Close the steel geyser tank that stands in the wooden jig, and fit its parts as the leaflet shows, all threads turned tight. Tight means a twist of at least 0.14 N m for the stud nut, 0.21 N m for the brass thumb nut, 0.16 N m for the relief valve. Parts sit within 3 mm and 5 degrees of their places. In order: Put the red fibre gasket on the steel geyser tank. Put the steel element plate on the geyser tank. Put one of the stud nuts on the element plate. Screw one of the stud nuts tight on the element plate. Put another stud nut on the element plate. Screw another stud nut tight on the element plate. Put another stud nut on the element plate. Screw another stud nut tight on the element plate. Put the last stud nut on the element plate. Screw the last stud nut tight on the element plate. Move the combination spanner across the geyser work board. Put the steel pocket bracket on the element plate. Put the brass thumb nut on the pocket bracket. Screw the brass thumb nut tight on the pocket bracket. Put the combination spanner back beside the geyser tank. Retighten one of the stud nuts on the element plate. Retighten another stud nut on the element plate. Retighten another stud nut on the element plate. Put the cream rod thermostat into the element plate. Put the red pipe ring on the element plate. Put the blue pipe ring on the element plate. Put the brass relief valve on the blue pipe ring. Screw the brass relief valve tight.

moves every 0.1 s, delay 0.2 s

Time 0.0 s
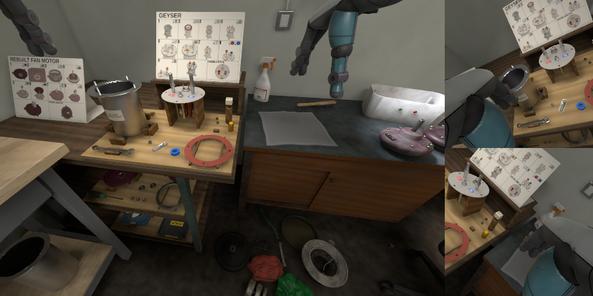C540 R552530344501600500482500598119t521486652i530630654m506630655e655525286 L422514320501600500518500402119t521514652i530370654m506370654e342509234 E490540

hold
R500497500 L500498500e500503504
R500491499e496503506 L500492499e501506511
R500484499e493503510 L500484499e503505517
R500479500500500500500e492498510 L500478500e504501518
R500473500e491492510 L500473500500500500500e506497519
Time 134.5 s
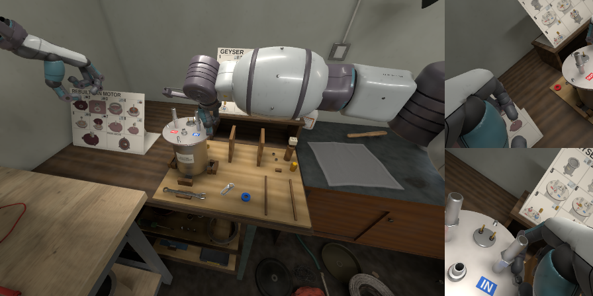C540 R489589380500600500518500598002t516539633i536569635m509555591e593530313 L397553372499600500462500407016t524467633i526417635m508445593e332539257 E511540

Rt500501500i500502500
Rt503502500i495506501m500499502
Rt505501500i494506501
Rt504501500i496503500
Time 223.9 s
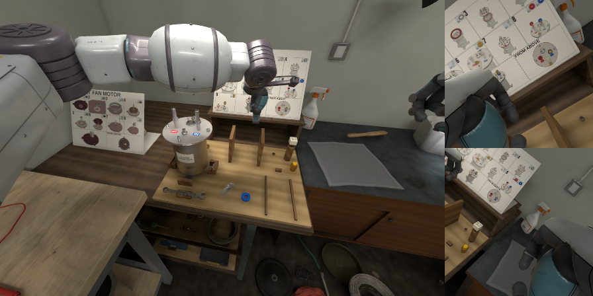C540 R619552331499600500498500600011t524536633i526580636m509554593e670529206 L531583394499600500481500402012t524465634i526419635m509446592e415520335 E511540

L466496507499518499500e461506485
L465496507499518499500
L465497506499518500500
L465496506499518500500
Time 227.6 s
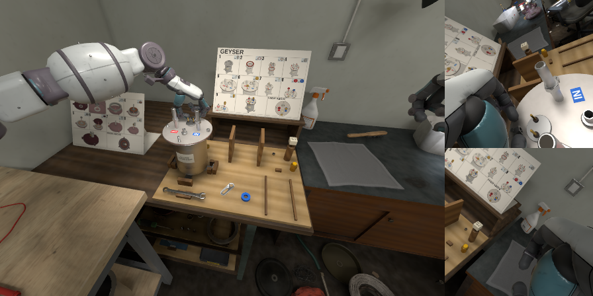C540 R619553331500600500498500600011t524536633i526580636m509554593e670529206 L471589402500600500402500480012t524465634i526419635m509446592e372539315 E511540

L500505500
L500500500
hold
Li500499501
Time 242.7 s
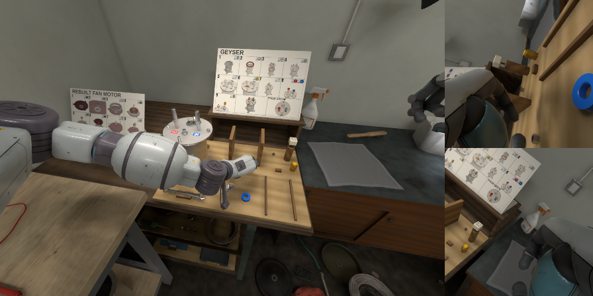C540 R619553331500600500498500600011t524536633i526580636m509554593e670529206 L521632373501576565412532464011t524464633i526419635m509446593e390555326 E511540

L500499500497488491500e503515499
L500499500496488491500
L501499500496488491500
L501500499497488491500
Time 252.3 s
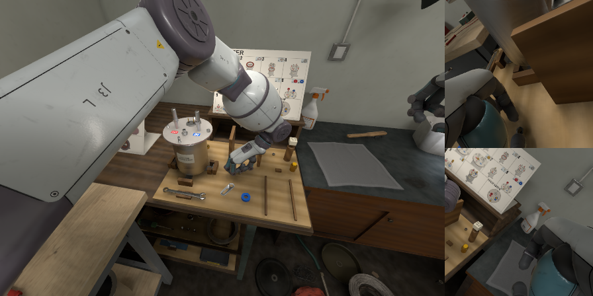C540 R619553331500600500498500600011t524536633i526580636m509554593e670529206 L520639373500600499595500532011t524464633i526420635m509446593e480509332 E511540

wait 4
L500495500
L500490499
L500488499
L500489499501499500500
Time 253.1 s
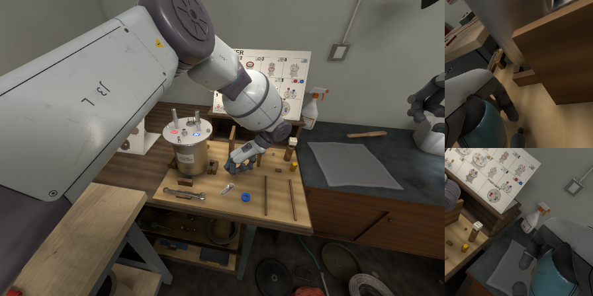C540 R619553331500600500498500600011t524536633i526580636m509554593e670529206 L520637372500600499595500532011t524464633i526420635m509446593e480509332 E511540

L500494500e502493497
L500498500500500500500
hold
hold
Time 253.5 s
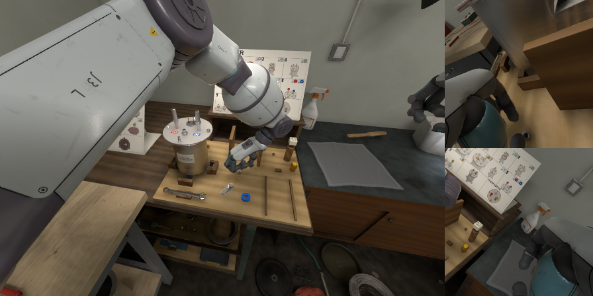C540 R619553331500600500498500600011t524536633i526580636m509554593e670529206 L520634372500600500595500533011t524464633i526420635m509446593e479505331 E511540

hold
hold
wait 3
L502492498
L503485496
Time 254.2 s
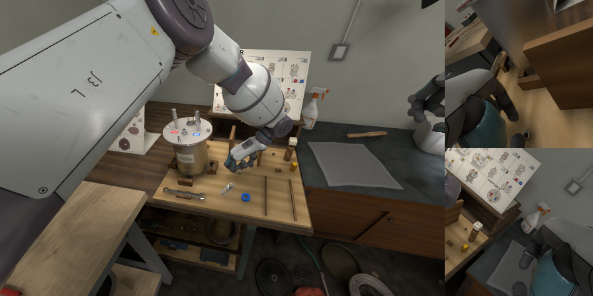C540 R619553331500600500498500600011t524536633i526580636m509554593e670529206 L520634372500600499595500533011t524464633i526420635m509446593e479505331 E511540

L504487496501504500500
L504497496501508501500e497498500
L505503496500510501500e496505503
L505505497500509500500e496507504
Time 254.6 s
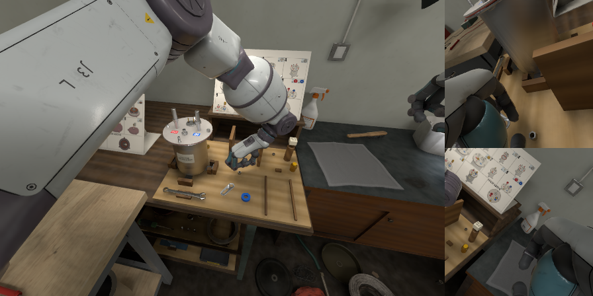C540 R619553331500600500498500600011t524536633i526580636m509554593e670529206 L521629371500600500596500527011t524464633i526420635m509446593e479502330 E511540

L504506498500507500500e495506503
L503505498500506500500e497506503
L502503498e498504502
hold
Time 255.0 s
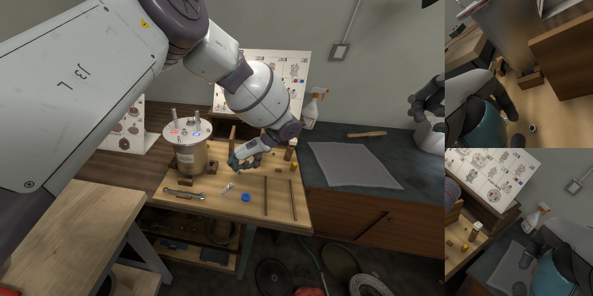C540 R619553331500600500498500600011t524536633i526580636m509554593e670529206 L523632369499600500599501516011t524464633i526420635m509446593e477504331 E511540

hold
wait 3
L500499501
hold
L500500501
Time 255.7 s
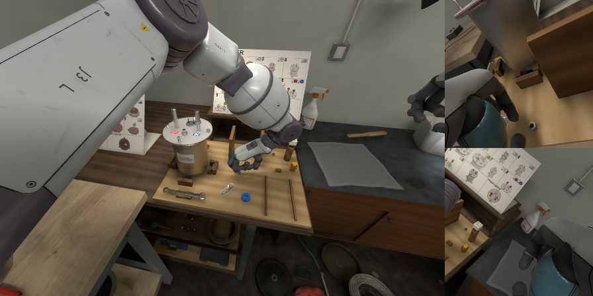C540 R619553331500600500498500600011t524536633i526580636m509554593e670529206 L523632369500600500599500515011t524464633i526420635m509446593e477505331 E511540

hold
hold
L495506503500494500500e501504501
L491512506500488499500e509502498
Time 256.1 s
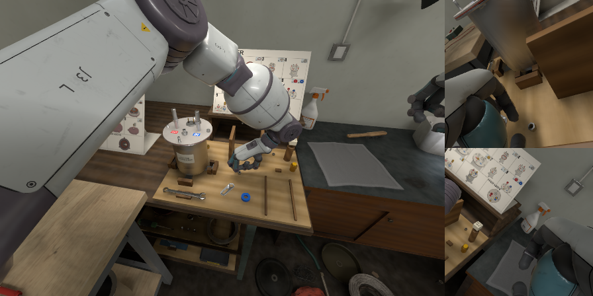C540 R619553331500600500498500600011t524536633i526580636m509554593e670529206 L523632370500600500599500515011t524464633i526420635m509446593e477505331 E511540

L491516507500488499500e511504498
L495514507500492500500e506508500
L497509504499496500500e501510503
Le499505502
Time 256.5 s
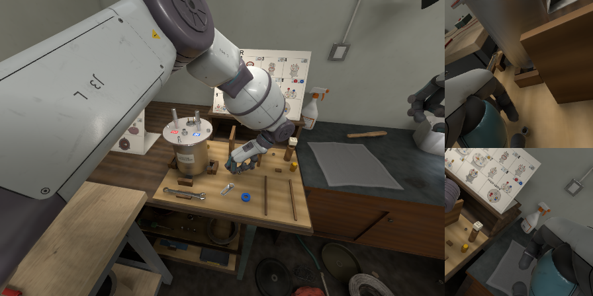C540 R619553331500600500498500600011t524536633i526580636m509554593e670529206 L520637372500600500595500530011t524464633i526420635m509446593e480507331 E511540

L500499501
hold
hold
hold
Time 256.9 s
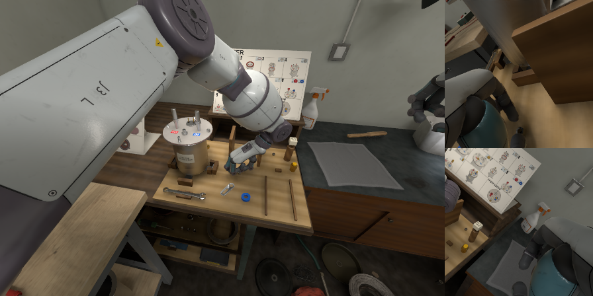C540 R619553331500600500498500600011t524536633i526580636m509554593e670529206 L520638373500600499595500531011t524464633i526420635m509446593e480508332 E511540

L500501500
L500503500
L500503500500499500500
L500502500
hold
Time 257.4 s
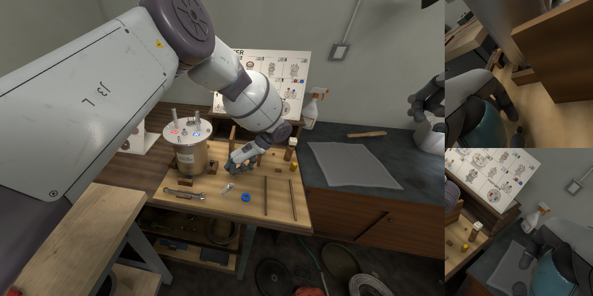C540 R619553331500600500498500600011t524536633i526580636m509554593e670529206 L520639373500600499595500531011t524464633i526420635m509446593e480509332 E511540

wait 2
L500494500
L499489499
L499486499e501487496
L499488499e501490497
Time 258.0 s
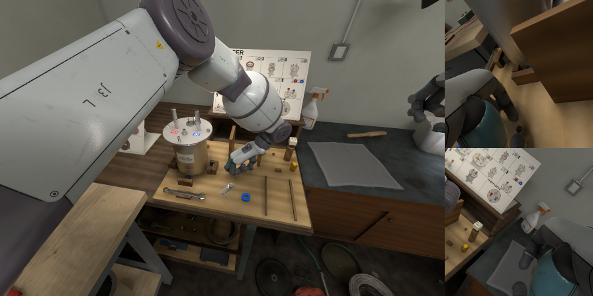C540 R619553331500600500498500600011t524536633i526580636m509554593e670529206 L520638373500600499595500532011t524464633i526420635m509446593e479509332 E511540

L500492499
hold
hold
hold
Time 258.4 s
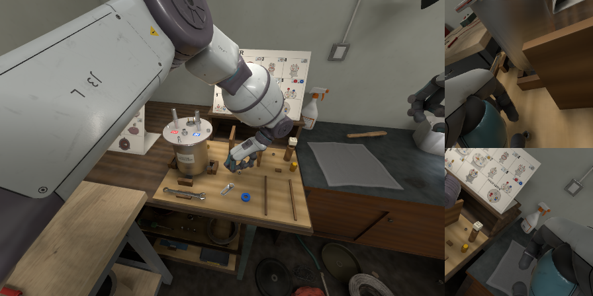C540 R619553331500600500498500600011t524536633i526580636m509554593e670529206 L520634372500600500595500532011t524464633i526420635m509446593e479505331 E511540

L500488500
L500475500
L500464501
L500460499
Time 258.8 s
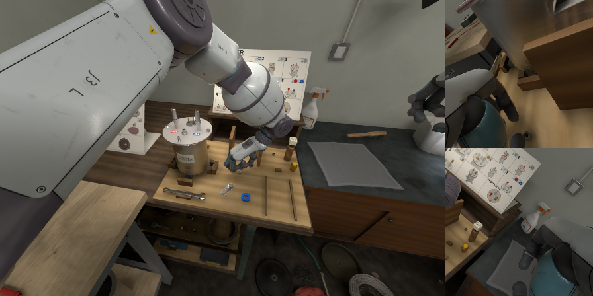C540 R619553331500600500498500600011t524536633i526580636m509554593e670529206 L520630372500600499595500532011t524464633i526420635m509446593e477501330 E511540

L500460500e487479495
L500464500e486484497
L500472500e488489498
L500477500e491491498
